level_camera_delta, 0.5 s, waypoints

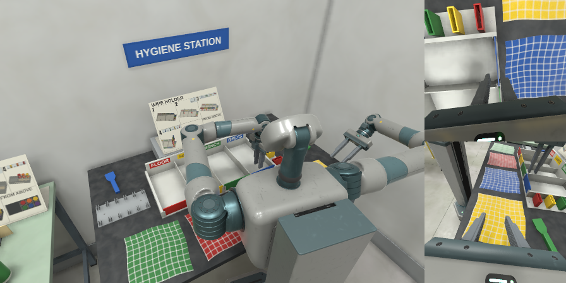R 623 861 964, -69 64 -34, -44 0 90, 54. L 215 887 975, 0 100 0, 49 0 -87, 27. Base. Camera 982, -2 60 80, 100 4 0

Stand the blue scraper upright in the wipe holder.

R500500500500500500500 L378478472490471506502 B500500500
